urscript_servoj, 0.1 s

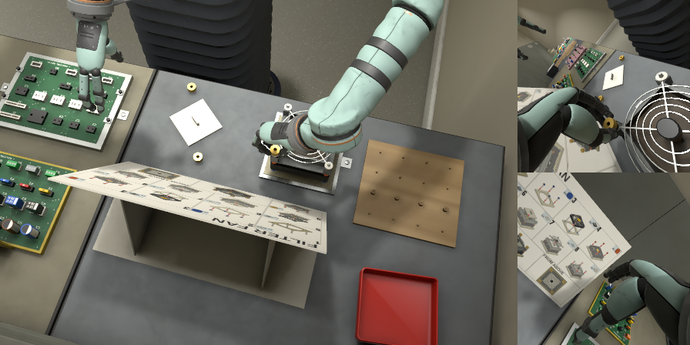R joints 121 25 -119 105 -126 59 -81, 462 16 245, 0 0 -100, 100 0 0, 81, tips 13 -10 103, 18 89 104, 3 90 105. L joints 50 65 -67 80 141 -72 -66, 444 300 98, -1 1 -100, 6 100 1, 12, tips 12 -26 104, 20 -52 105, 5 -50 105. Torso joints 375. Base. Camera 843 374 933, -38 -10 -92, -25 97 0
servoj([2.1203, 0.4417, -2.0716, 1.8242, -2.2031, 1.0347, -1.4062]) # right
rq_move(0) # right
set_thumb([0.013, -0.010, 0.103]) # right
set_index([0.018, 0.089, 0.104]) # right
set_middle([0.003, 0.090, 0.105]) # right
servoj([0.8781, 1.1426, -1.1701, 1.3884, 2.4614, -1.2571, -1.1587]) # left
rq_move(216) # left
set_thumb([0.012, -0.026, 0.104]) # left
set_index([0.020, -0.052, 0.105]) # left
set_middle([0.005, -0.050, 0.105]) # left
set_torso([0.375])
set_base([0.000, 0.000, 0.0000])

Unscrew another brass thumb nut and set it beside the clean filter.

servoj([2.1186, 0.4410, -2.0724, 1.8217, -2.2031, 1.0337, -1.4072]) # right
servoj([0.8294, 1.2750, -1.2186, 1.6126, 2.2072, -0.7813, -0.7964]) # left
rq_move(254) # left
set_thumb([0.014, -0.041, 0.100]) # left
set_index([0.019, -0.045, 0.103]) # left
set_middle([0.005, -0.044, 0.102]) # left
